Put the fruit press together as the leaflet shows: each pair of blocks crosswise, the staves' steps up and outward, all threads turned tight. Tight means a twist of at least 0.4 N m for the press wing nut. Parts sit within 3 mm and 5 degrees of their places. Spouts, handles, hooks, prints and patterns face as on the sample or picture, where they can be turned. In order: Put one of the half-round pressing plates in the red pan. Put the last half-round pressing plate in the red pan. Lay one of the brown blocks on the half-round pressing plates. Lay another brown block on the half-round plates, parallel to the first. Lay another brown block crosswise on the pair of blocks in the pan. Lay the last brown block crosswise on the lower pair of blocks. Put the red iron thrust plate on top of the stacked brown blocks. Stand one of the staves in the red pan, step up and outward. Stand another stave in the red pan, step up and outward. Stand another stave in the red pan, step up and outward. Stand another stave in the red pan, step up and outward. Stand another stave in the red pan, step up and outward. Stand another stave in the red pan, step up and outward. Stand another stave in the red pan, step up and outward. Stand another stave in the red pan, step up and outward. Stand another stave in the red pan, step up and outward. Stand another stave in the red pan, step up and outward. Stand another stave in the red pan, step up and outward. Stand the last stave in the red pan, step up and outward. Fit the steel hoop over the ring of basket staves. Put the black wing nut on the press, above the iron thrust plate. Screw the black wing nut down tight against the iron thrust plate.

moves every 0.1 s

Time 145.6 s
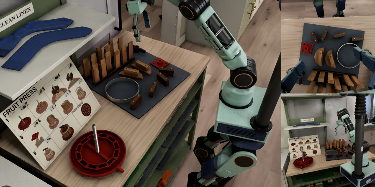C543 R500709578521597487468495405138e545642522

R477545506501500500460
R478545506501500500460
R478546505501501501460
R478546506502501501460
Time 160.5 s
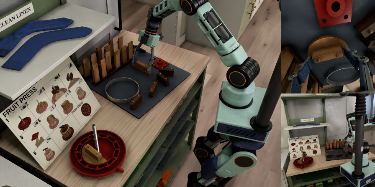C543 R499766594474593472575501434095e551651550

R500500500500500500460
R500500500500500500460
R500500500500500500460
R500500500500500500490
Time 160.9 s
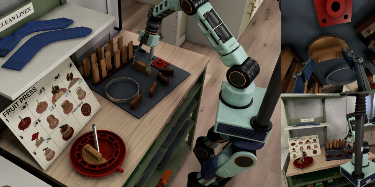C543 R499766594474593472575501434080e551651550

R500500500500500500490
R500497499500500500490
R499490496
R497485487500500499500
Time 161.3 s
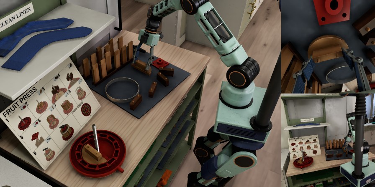C543 R499763593474593472575501434079e552650549

R494483472
R491484459
R490486452500499499500e502480469
R489489450499499499500
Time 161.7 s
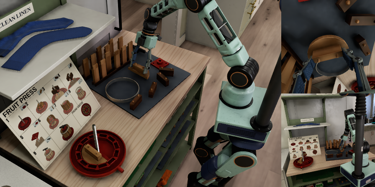C543 R495757578475593473575501434079e553642538

R488490449
R488490449499500499500
R488490449
R487492450
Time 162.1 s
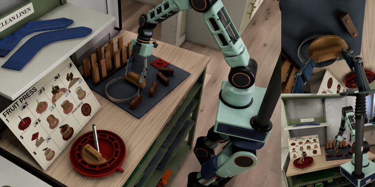C543 R489753555476593472575499434079e556635526

R487493451
R487493451e503493477
R487494451
R485495450
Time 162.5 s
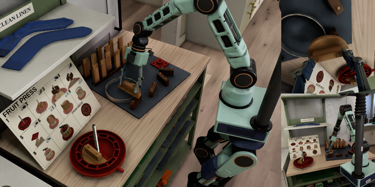C543 R482750530476593472575499434079e558631516

R485497449
R484499450
R484500450
R483501450500499501500
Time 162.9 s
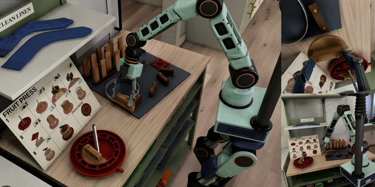C543 R475750511476593472575499434079e557631508

R483502450
R483504450e492506478
R483505452
R482505451
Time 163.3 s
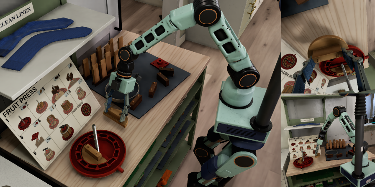C543 R466752487476593472576500435079e553634499

R482505452499501501500
R482506451
R482507452500500502500
R483506455
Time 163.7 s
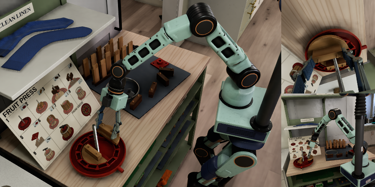C543 R457755465474592472575501434079e548639490

R486504463
R489503474e493510483
R495501488e497505490
Re500501498
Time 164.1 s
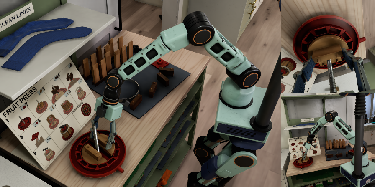C543 R453756456474592472575501434079e545643483

hold
hold
R500500500
hold
R499501499
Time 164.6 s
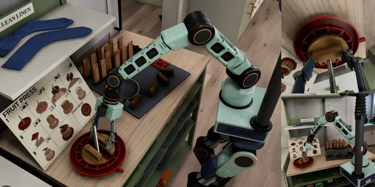C543 R453756456474592472575501434079e545643483

R497502498
R497503498
R498504499501500500500
R499505500
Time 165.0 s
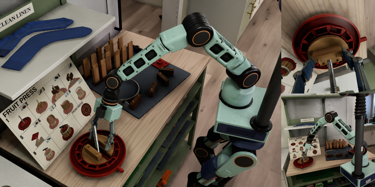C543 R452757456474592472575501434079e544644482

R499506500
R499505500
R500505500
R500505500
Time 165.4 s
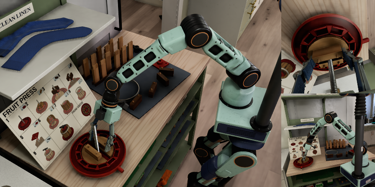C543 R452760456474592472575502434079e543645482

R500505500
R500505500
R501505500
R500505500
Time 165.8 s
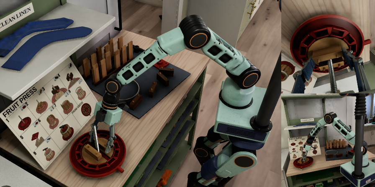C543 R452762456474592472575502434079e542646482

R500505500
R500503500
R500500500
hold
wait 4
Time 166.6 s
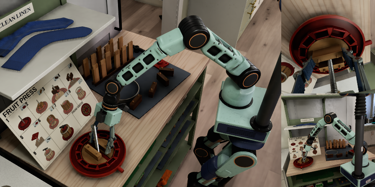C543 R452763456474592472575502434079e541647482

R500500500500500500510
R500500500500500500508
hold
hold
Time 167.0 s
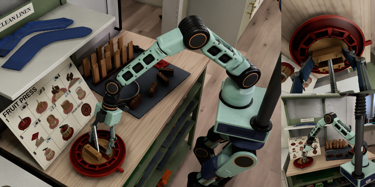C543 R452763456474592472575502434088e541647482

R500499500
R503491503
R506482506
R508481512501500499500
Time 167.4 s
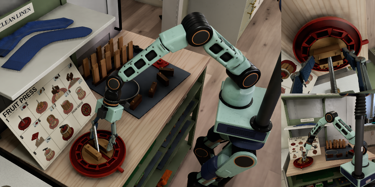C543 R454758457474592472575502434088e543644483

R509486517502499498500
R514494527504498497500
R520500539506497496500
R522501547507497495500
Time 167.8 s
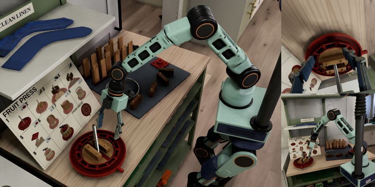C543 R461756471479595478577503437088e548640487

R523501549507496494460
R523501548507496494460e506494507
R524502549508496495460
R524502548508496495460
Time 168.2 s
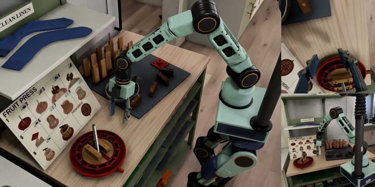C543 R471756490487598486581503441064e551636491

R523502548507497494500
R523502549508497494500
R523503547508496494500
R519503540507496495500
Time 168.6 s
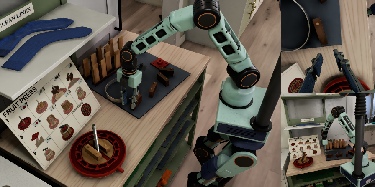C543 R483757513497600497584502446037e552634495

R515503532505497496500
R509502519503499497500
hold
R500500500
